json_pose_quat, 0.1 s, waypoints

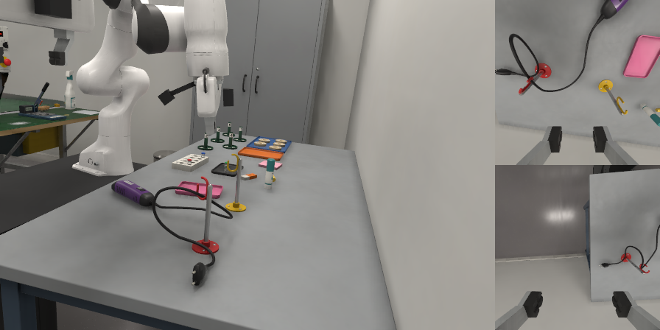R 508 -408 358, 0 0 -100, 0 100 0, 80. L 598 -27 234, 11 5 -99, -33 94 1, 35. Camera 901 -771 369, -26 93 -26, 95 30 10
{"right": {"position": [0.508, -0.408, 0.358], "rotation": [0.000, 0.000, 1.000, 0.001], "gripper": 0.080}, "left": {"position": [0.598, -0.027, 0.234], "rotation": [0.058, -0.168, 0.984, 0.017], "gripper": 0.035}}

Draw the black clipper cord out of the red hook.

{"right": {"position": [0.509, -0.408, 0.358], "rotation": [0.000, 0.000, 1.000, 0.000]}, "left": {"position": [0.590, -0.074, 0.219], "rotation": [0.073, -0.198, 0.977, 0.017]}}
